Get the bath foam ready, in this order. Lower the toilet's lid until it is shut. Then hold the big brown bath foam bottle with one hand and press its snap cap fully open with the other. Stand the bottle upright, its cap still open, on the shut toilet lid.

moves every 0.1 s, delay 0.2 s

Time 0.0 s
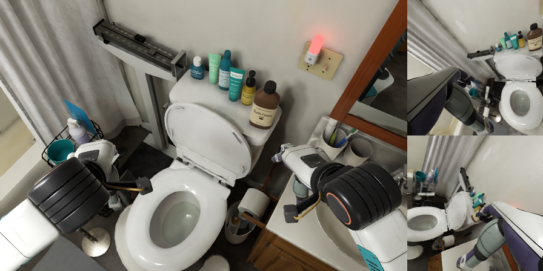C559 R543647309500600500476500597093t515490622i521603619m504605623r487605619l472601598e584639223 L456640309500600500524500403093t515510622i521397619m504395623r487394619l472398598e402626239

hold
R504507503503500501500t500504500i500497501m500496500r500496500l500498501
R511518508507500502500t500507500i500494502m500493500r500493500l500495503
R520531514511500503500t500510500i500491503m500490500r500490500l500493504
R527541519515500504500t500511500i500490503m500489500r500490500l500494503 L501499499
R525542520516500504500t500511500i500489502m500489500r500489500l501493503
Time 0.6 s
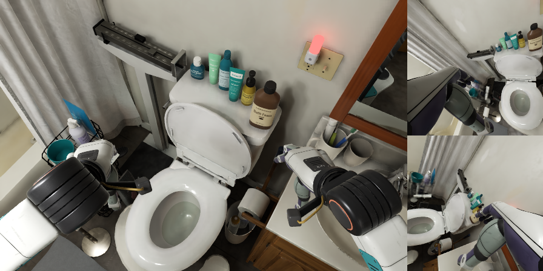C559 R546653312498600507476493597090t515495622i521599620m504600623r488600620l472598600e587644223 L456640309500600500524500403093t515510622i521397619m504395623r487394619l472398598e402626239

R517535518513501503500t500511500i500489501m500489500r500489500l501492503
R510528517510501502500t500510500i500489501m500489500r500489500l501491503e499583533
R509527517509501502500t500508500m500495500r500496500l500491503e490575531
R508534525509505503500m500495500r500496500l500498501e487562520
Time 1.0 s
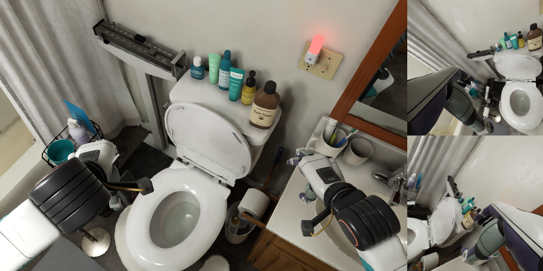C559 R555669321492596528478471593063t515508622i521586623m504587623r488587620l472589604e597678228 L456640308500600500524500403093t515510622i521397619m504395623r487394619l472398598e402626239

R504540536510509505500t500499500i500497500m500499500l500497501e487550511
R493540545508511506500t500494500i500503500r500500499l500501500e489530510
R484537549505513507500t500497500i500500499m500499500r500498500l500498501e489514515
R477531551503514507500t500503500r500499500e480513530
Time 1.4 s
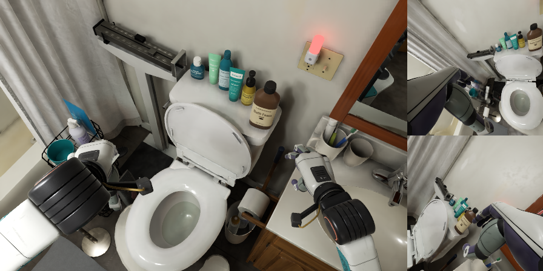C559 R557684335489590543488456589053t515513622i521580623m504581623r488582620l472584606e592706238 L456640308500600500524500403093t515510622i521397619m504395623r487394619l472398598e402626239

R471526551501515507500t500510499i500498500m500497500e467519544
R466522552499516508500t500501500m500499500e454522552
R464520552499516508500t500501500
R464519552499516507500
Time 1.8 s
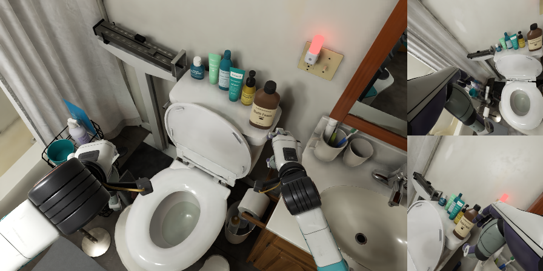C559 R546697358489588547512454588049t515516622i521580623m504580623r488581620l472582606e583713251 L456640308500600500524500403093t515510622i521397619m504395623r487394619l472398598e402626239

R464519551498516507500
R464520551498516508500
R465521551498516508500
R470522545498515506500
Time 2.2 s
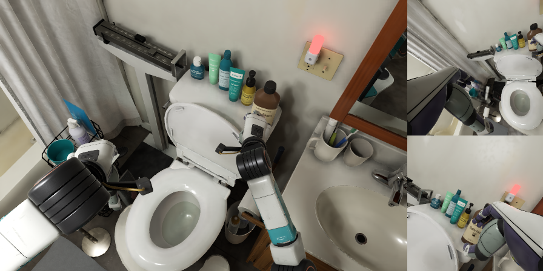C559 R529706381490588546537460584050t515515622i521580623m504580623r488581620l472582606e558719272 L456640308500600500524500403093t515510622i521397619m504395623r487394619l472398598e402626239

R475525537499512505500
R483528526500509504500
R491530517500506502500
R497532510500503501500
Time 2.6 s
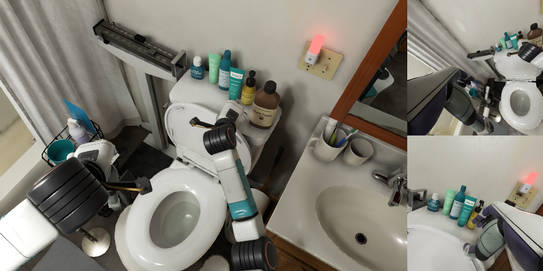C559 R516716399490588546556467576050t515515622i521580623m504580623r488581620l472582606e533715285 L456640309500600500524500403093t515510622i521397619m504395623r487394619l472398598e402626239

R500533505
R501532502
R501528501e500508498
R500517501e501503499
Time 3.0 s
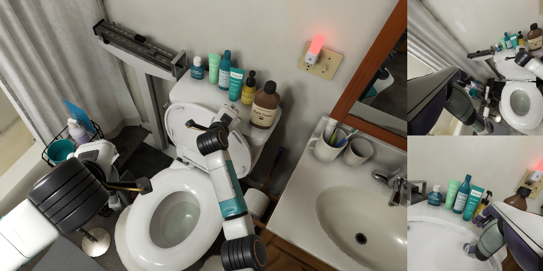C559 R514730403491588546559468574050t515515622i521580623m504580623r488581620l472582606e526716285 L456640308500600500524500403093t515510622i521397619m504395623r487394619l472398598e402626239

hold
R501500499
hold
hold
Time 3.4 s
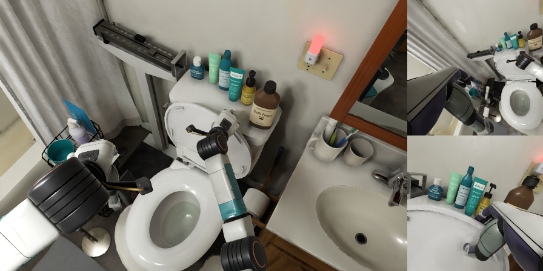C559 R514736404491588546559468574050t515515622i521580623m504580623r488581620l472582606e526718285 L456640308500600500524500403093t515510622i521397619m504395623r487394619l472398598e402626239

R495499492
R488499480502498499500
R484500471504497498500
R482502466505497498500
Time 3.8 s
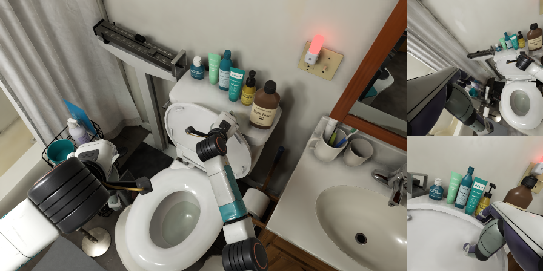C559 R513736401491588547559467574050t515515622i521581623m504580623r488581620l472582606e527720284 L456640309500600500524500403093t515510622i521397619m504395623r487394619l472398598e402626239

R481506458505497498500
R482511449506496498500
R485518445507495499500e529533465
R488523444507495499500
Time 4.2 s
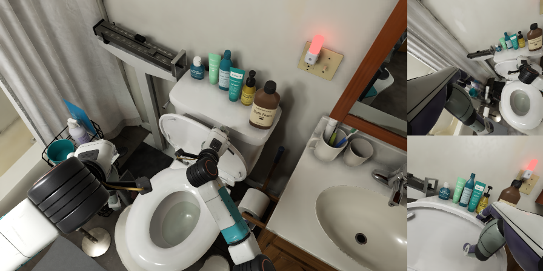C559 R505738385491584553554459574050t515515622i521581623m504580623r488581620l472582606e535733275 L456640309500600500524500403093t515510622i521397619m504395623r487394619l472398598e402626239

R491528446506494499500
R494533448506493500500
R497538451507493499500e528519455
R500542455507493499500e526514455
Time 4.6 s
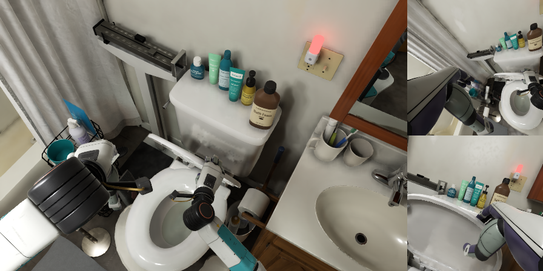C559 R500749361488578561547451573050t515515622i521580623m504580623r488581620l472582606e547747258 L456640308500600500524500403093t515510622i521397619m504395623r487394619l472398598e402626239

R503545460506493498500e523511455
R504549463506493497500e518509457
R504553467507492496500t499503500e513509460
R504554471507492496500e507508464 L500500500
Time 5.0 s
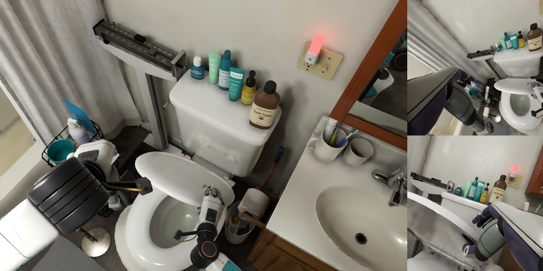C559 R500767342483572567538442572052t516513622i521580623m504580623r488581620l472582606e558754238 L456640308500600500524500403093t515510622i521397619m504395623r487394619l472398598e402626239

R503556474506492494500t498504499e500509470
R501557476505493492500t498505499e494510477
R497557478505494491500t498506499e488512484
R493556479505496490500e482512491
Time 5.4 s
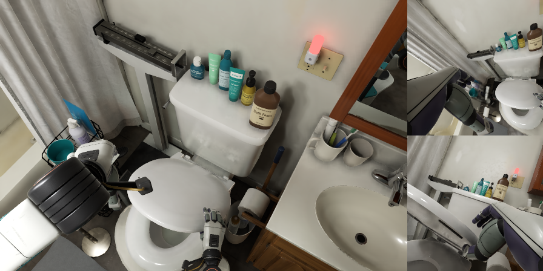C559 R501791329480567571525433570052t516513622i521580623m504580623r488581620l472582606e561758222 L456640308500600500524500403093t515510622i521397619m504395623r487394619l472398598e402626239

R491556480505497489500
R490556482505497489500
R492551486506498489500t499505500
R494543490507499489500
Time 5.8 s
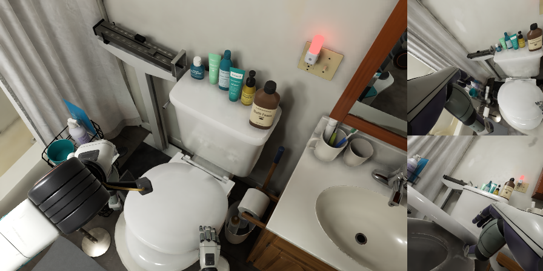C559 R497816320486564575509425565051t515514622i521580623m504580623r488581620l472582606e554763217 L456640308500600500524500403093t515510622i521397619m504395623r487394619l472398598e402626239

R496531493506500491500
R498520495504500494500
R500513496
R502510496
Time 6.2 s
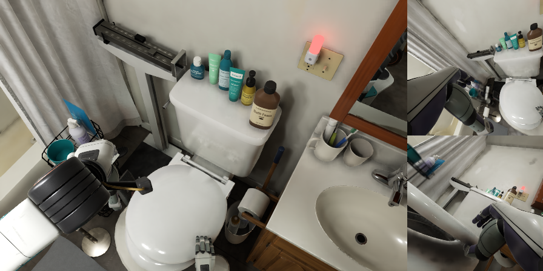C559 R495833316494558581497418558050t514515622i521580623m504580623r488581620l472582606e540768221 L456640309500600500524500403093t515510622i521397619m504395623r487394619l472398598e402626239

R502506496t500504499
R503504496
R503503495
R503502495
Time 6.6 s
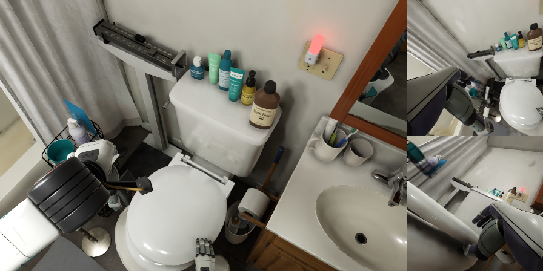C559 R496837315494557582496418557049t515516622i521580623m504580623r488581620l472582606e536769223 L456640309500600500524500403093t515510622i521397619m504395623r487394619l472398598e402626239

R503501495t500504499
R504501495
R504502495
R504502495
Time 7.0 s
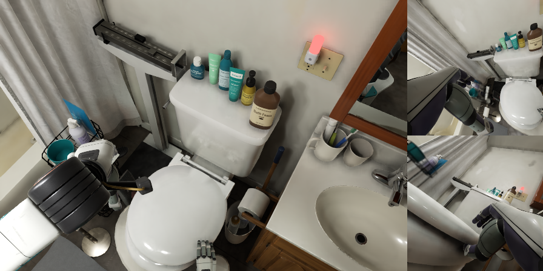C559 R497839313494557582496418557050t515515622i521580623m504580623r488581620l472582606e536769222 L456640309500600500524500403093t515510622i521397619m504395623r487394619l472398598e402626239

R505502492t500502500
R508502488t500498501
R507502490t500497501
Rt500497501
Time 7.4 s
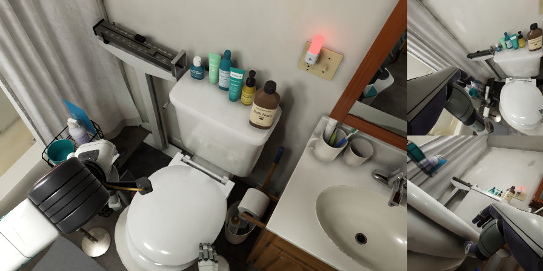C559 R499840310494558582496418557046t515519621i521580623m504580623r488581620l472582606e537769221 L456640309500600500524500403093t515510622i521397619m504395623r487394619l472398598e402626239

Rt500498500
hold
R500499500t500498500i500501500m500501500r500501500l500501500
R501489499t500495500i500505500m500505500r500504500l500504499
R502475498t500492500i500508500m500508500r500508500l500507498
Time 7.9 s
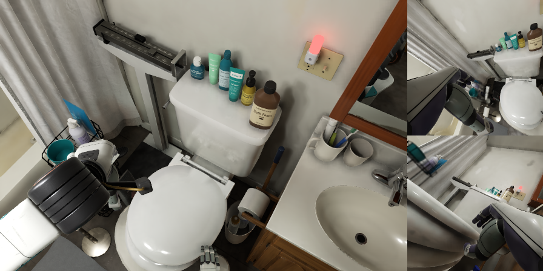C559 R501840308494558582496418557050t515515622i521580623m504580623r488581620l472582606e539769220 L456640309500600500524500403093t515510622i521397619m504395623r487394619l472398598e402626239

R504460500499501500500t500490500i500510499m500511500r500510500l500508497
R507447505498503500500t500489500i500510498m500511500r500511500l500508497
R510441515496505501500t500488500i500511498m500511500r500511500l500508497
R513441525494508502500t500488500i500511497m500511500r500510500l500509496
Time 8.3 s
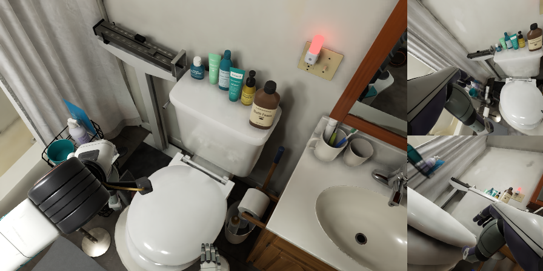C559 R502830308495558581497419558064t515508622i521587623m504587623r488588620l472588605e548766215 L456640308500600500524500403093t515510622i521397619m504395623r487394619l472398598e402626239

R514443532493509502500t500489500i500510497m500511500r500511500l500507496
R515444534493510501500l500506497e511492511
R516445534493510501500e509492520
R516446534492510501500e507492526
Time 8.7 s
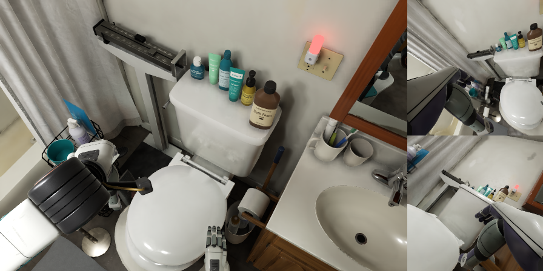C559 R507805318502566575505425565092t515494622i521600620m504601623r487601620l472598600e559761212 L456640308500600500524500403093t515510622i521397619m504395623r487394619l472398598e402626239

R516446534491510502500e504491532
R516446534492510502500e501489536
R518447534493510504500e499487537
R521448535493509506500e499485538
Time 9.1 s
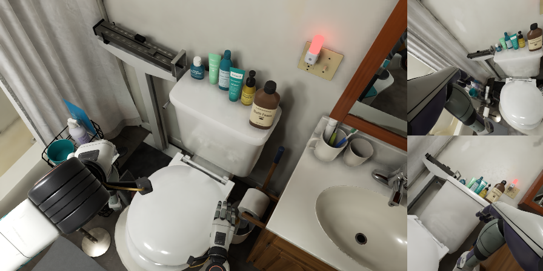C559 R515781333511574566517433573093t515490622i521604619m504605623r487606620l472601598e563757223 L456640309500600500524500403093t515510622i521397619m504395623r487394619l472398598e402626239

R524450535494507509500e500484536
R527451535496506512500e501482532
R530453536498505515500e503480528
R534456536500505519500e504480524
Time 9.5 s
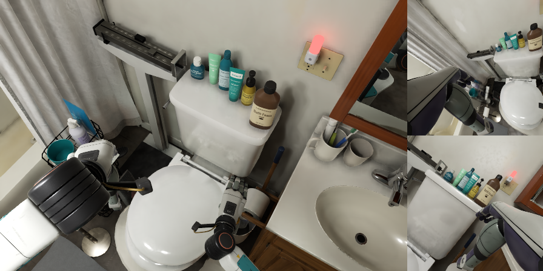C559 R524759348512582556533444576093t515490622i521604619m504605623r487606620l472601598e562751239 L456640309500600500524500403093t515510622i521397619m504395623r487394619l472398598e402626239

R538460535503504523500
R541463535505502526500
R544467534508501530500
R547471534510500534500
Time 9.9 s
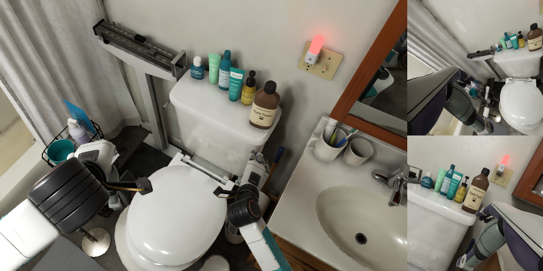C559 R538740364492583555552456573093t515490622i521604619m504605623r487606620l472601598e564742250 L456640309500600500524500403093t515510622i521397619m504395623r487394619l472398598e402626239

R549475534511499536500
R549477534512500536500
R544479532511501533500
R535482530510501528500
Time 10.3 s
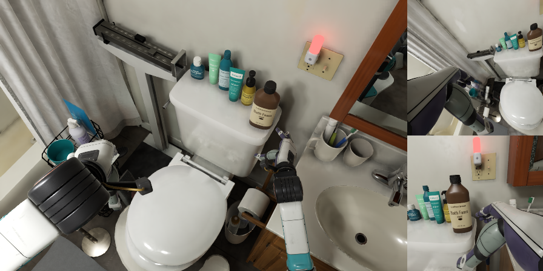C559 R557726379455562564568478570093t515490622i521604619m504605623r487606620l472601598e565736255 L456640309500600500524500403093t515510622i521397619m504395623r487394619l472398598e402626239

R519489526507500519500
R501496523503500510500
R493499515
hold
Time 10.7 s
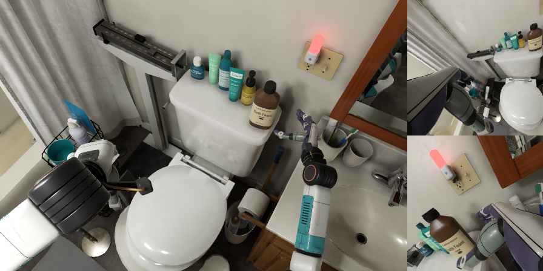C559 R571717392435529570573498568093t515490622i521604619m504605623r487606620l472601598e562727266 L456640309500600500524500403093t515510622i521397619m504395623r487394619l472398598e402626239

R500501500500501500500
hold
Rt500501500i500499500m500499500r500499500
R494500505t500504500i500496501m500496500r500496500l500497502
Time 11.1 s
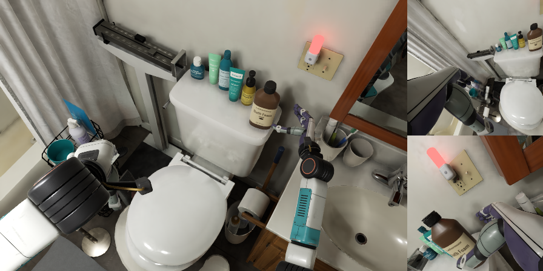C559 R569716396434526571573500568093t515490622i521604619m504605623r487606620l472601598e559724269 L456640308500600500524500403093t515510622i521397619m504395623r487394619l472398598e402626239

R488501512t500505500m500495500r500495500
R482502518t500505500i500497501l500497502
R479502521500499500500t500504500m500496500r500496500l500497502
R479502521t500504500m500496500r500496500l500496502
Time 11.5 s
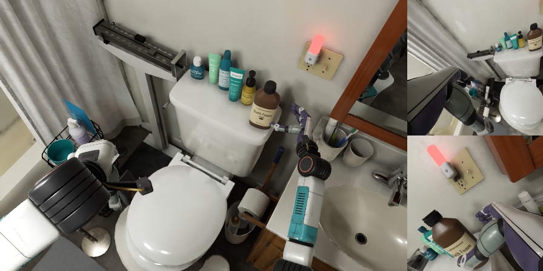C559 R567717399434526571573500568093t515493622i521601620m504602623r488602620l472599600e556723272 L456640308500600500524500403093t515510622i521397619m504395623r487394619l472398598e402626239

R480502522t500504500i500503499m500496500
R482503520500500499500t500504500i500504499m500496500r500497500l500496502
R486501516t500504500m500496500r500497500l500496502
R491500509500500500500t500504500m500496500r500497500l500496502
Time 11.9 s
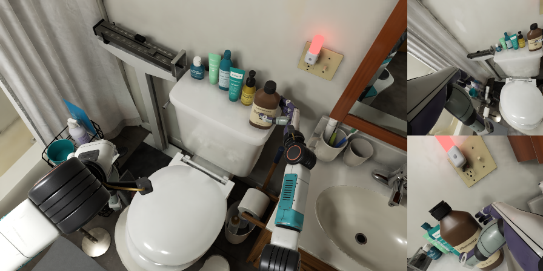C559 R558718408433526570573500569085t515498622i521600620m504597623r488597620l472595602e548714280 L456640309500600500524500403093t515510622i521397619m504395623r487394619l472398598e402626239

R495499503t500504500m500496500r500497500l500496502
Rm500496500r500497500l500496501
Rt500503500m500496500r500497500l500496501
Rt500503500m500496500r500497500l500497501
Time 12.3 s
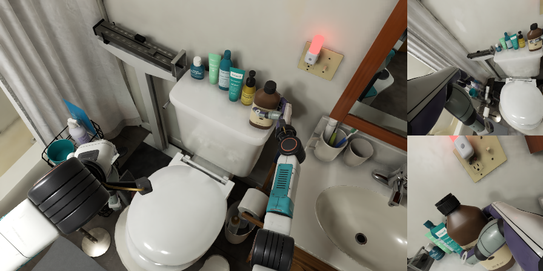C559 R553718413433526570572500569080t515503622i521603619m504593623r488594620l472590604e542702285 L456640308500600500524500403093t515510622i521397619m504395623r487394619l472398598e402626239

R501499499m500495500r500497500l500501500
Rt500502500m500495500r500497500l500501500
R500500499t500502500m500495500r500497500l500498501
Rt500502500m500495500r500497500l500496501
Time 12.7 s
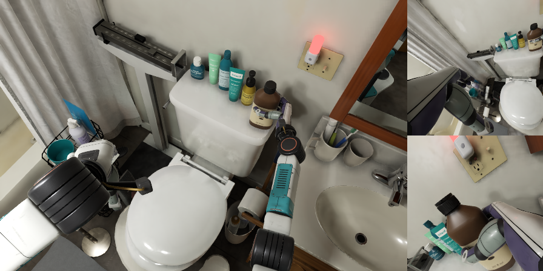C559 R553719413433526570572500569074t515506622i521603619m504587623r488590620l472587605e542702285 L456640309500600500524500403093t515510622i521397619m504395623r487394619l472398598e402626239

Rt500502500m500495500r500497500l501496501
Rt500497500m500494500r500496500l501500500
Rm500494500l500503499
Rm500494500r500496500
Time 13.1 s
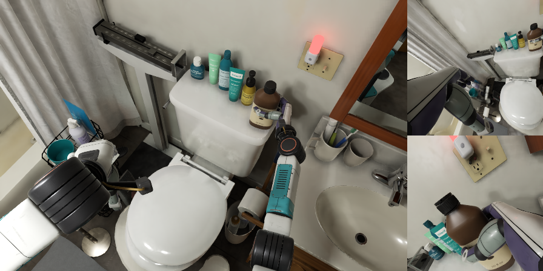C559 R553719413433526570572500569070t515507622i521603619m504581623r488586620l472585606e542703285 L456640309500600500524500403093t515510622i521397619m504395623r487394619l472398598e402626239

Rt500502500i500499501m500499500r500501500l500501500
Rt501516499i500493502m500496499
Rt501528496i499487503m500493497
Rt502532494i499484503m500490497l500498500
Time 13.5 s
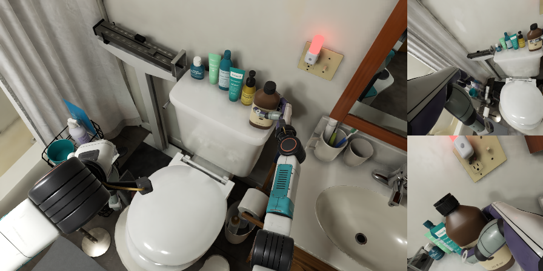C559 R553719413433526570572500569070t515506622i521603619m504577624r488584620l472587605e542703285 L456640309500600500524500403093t515510622i521397619m504395623r487394619l472398598e402626239

Rt501528494m500487496l500498501
Rt501531492i500489502m501478495r500497500
Rr500494500l500501500
Rt501532491l500498500
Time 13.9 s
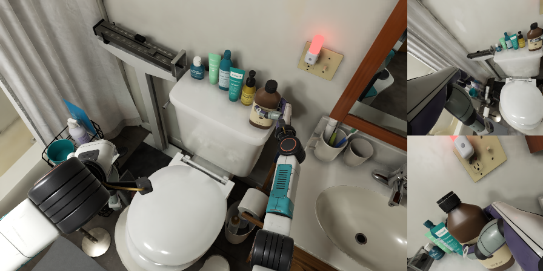C559 R553719413433526570572500569057t516513622i520590622m504579623r488585620l472586605e542704285 L456640309500600500524500403093t515510622i521397619m504395623r487394619l472398598e402626239

R501496499t501534490i500494500 L500502500
R500486499t502535490m500482496r500496499l500499500 L501510504502501500500
R498477497t502536490l500504499 L502518509504502500500
R490479490 L502522511504503500500
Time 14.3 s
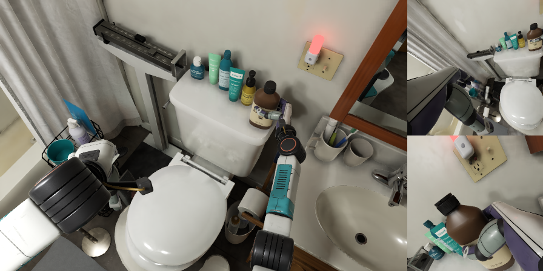C559 R553718413433526570572500569057t514511623i521588623m504576623r488581620l472585605e542704285 L456641309500600500524500403093t515510622i521397619m504395623r487394619l472398598e402626239

R483488483500499500500e515537482 L502522510504503500500
R480494482e514532482 L503523510504502500500
R475493478e510532482 L503527513505503501500
R466496470501498501500 L502535517506504501500
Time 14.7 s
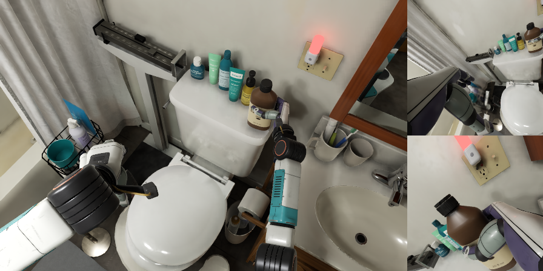C559 R548713408433527569572500569056t513511623i521588623m504576624r487580619l472589604e547716280 L457651315500600506520506402093t515510622i521397619m504395623r487394619l472398598e398630242

R459498464t505536490l500501500 L503541520507504500500e490517511
R456502461501498500500 L505545522508505500500e492518511
R454506461501498500500 L506546523509505501500e494521513
R454514463 L505548523509505500500e495524515
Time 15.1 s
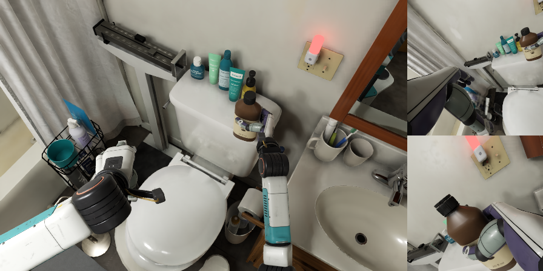C559 R533713395432526569571500570056t514511623i521588623m504576624r487580619l472589604e550732270 L459667323499599515514515402093t515510622i521397619m504395623r487394619l472398598e394636246

R455521466500498501500t505536490r500497500l500499500 L505548523508505500500e496525514
R457528469500497501500 L504547523508505500500e499526515
R459533473 L505547524509506501500e500528515
R461537476501498500500l500503499 L506547524509506501500e502530515
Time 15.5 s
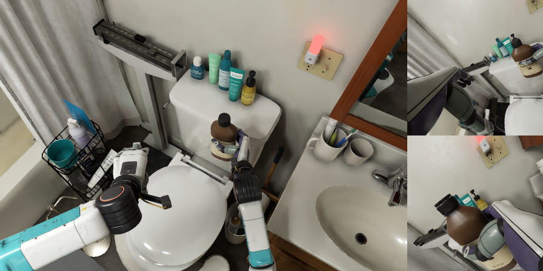C559 R513722380431526567570500571056t514511623i521588623m504576624r487580619l472589604e544747260 L461688334500596527506527404093t515510622i521397619m504395623r487394619l472398598e392646252

R462541478 L505548523509505500500e504533515
R463541479 L505548523508504500500e505535514
R463543479500499500500 L505546522507504500500e508533513
R464542479500498500500e479515474 L505542520506504500500
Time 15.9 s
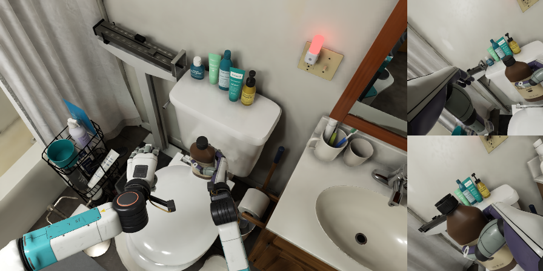C559 R497739370430526566569500573056t515511623i521588623m504576624r487580619l472592603e534760248 L464709346502592539498539408093t515510622i521397619m504395623r487394619l472398598e393659258

R465542478e488512477 L505539517505503500500
R466541479e493510481 L506538515503501500500
R469536482500499500500e488508483 L505534512502500500500
R476527486e484506486 L505526508
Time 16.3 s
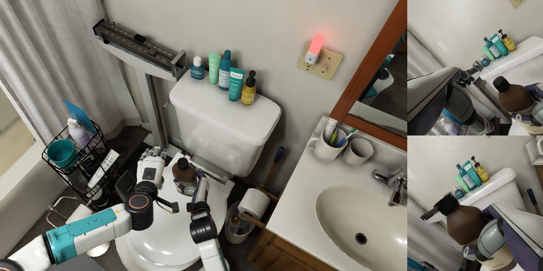C559 R481759360429526565567500574056t515511623i520588623m504576624r487580619l472592603e524767237 L467728354504589546493546411093t515510622i521397619m504395623r487394619l472398598e397673263

R484516490 L503517505
R493506495 L501508502
Ri500496500m501483495l500501500
hold
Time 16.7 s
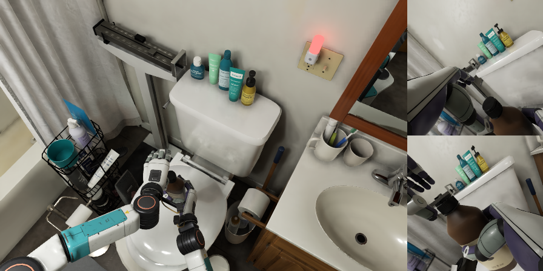C559 R471770355428526565567500574056t515511623i520588623m504576624r487580619l472592603e518770230 L468739358503588546493547412093t515510622i521397619m504395623r487394619l472398598e402683266

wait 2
Rl500499501
R501497499 L500498499
L500497499
hold
Rl500498501
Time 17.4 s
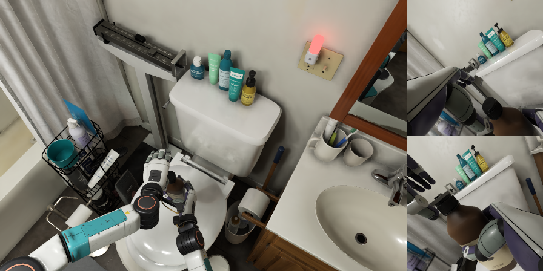C559 R472770355428526565567500574056t515511623i520589623m504576624r487580619l472592603e518770230 L468739358503588547493547412093t515510622i521397619m504395623r487394619l472398598e402683266

hold
hold
L501499504
Rt503536489l500498501 L503500511500501500500
L506500514
